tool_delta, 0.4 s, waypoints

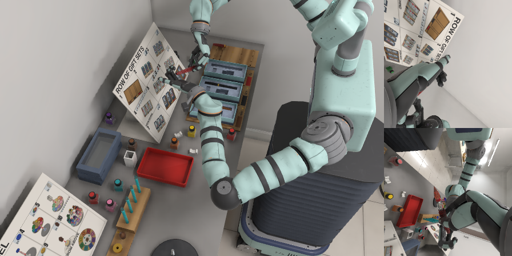R -2 821 897, -55 74 -38, 56 0 -83, 2, tips 13 30 104, 14 52 105, 5 38 53. L -70 775 861, -37 -77 51, 51 -63 -59, 0, tips 54 -81 67, 19 -52 78, 4 -53 82. Base. Camera 1142, 0 79 61, 100 0 0

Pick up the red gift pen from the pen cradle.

R500500500500500500498t501511496i500491497m500500500 L459499496t498499500i500506492m500507491 B500500500
